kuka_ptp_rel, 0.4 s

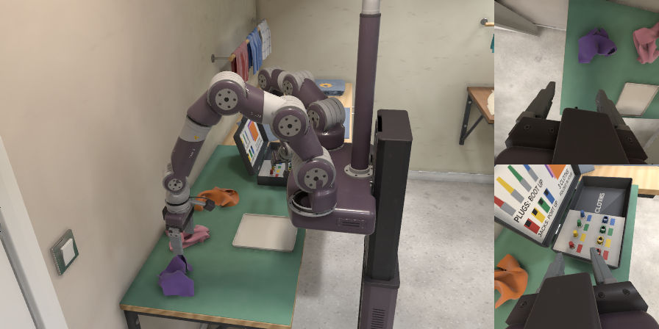R joints 43 63 19 130 15 -79 11, 277 -468 143, 34 -66 -67, -89 -45 0, 51. L joints 15 24 27 101 12 27 -26, 427 261 256, 5 -8 -100, -1 -100 8, 79. Torso joints 910. Base. Camera -45 1204 1040, 24 -85 -47, -97 -24 -6

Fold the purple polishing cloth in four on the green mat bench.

R: PTP_REL {A1 -1.23, A2 -1.43, A3 3.18, A4 3.09, A5 -10.53, A6 -7.05, A7 -7.45}
L: PTP_REL {A1 0.40, A2 3.92, A3 1.02, A4 -4.44, A5 7.19, A6 -0.55, A7 -7.40}
L: GRIP(71.9)
